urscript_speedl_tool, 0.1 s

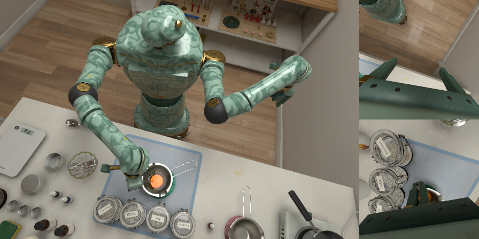R -118 772 112, -16 98 -14, -30 9 95, 5. L 426 673 430, 0 100 0, 100 0 -8, 110. Base. Camera 913, 8 89 44, 100 -9 0

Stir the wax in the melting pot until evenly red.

speedl(in_tool([-0.104, -0.087, -0.016, 0.00, 0.00, 0.00]), a=5) # right
rq_move(255) # right
speedl(in_tool([0.000, 0.000, 0.000, 0.00, 0.00, 0.00]), a=5) # left
rq_move(0) # left
set_base([0.000, 0.000, 0.00])
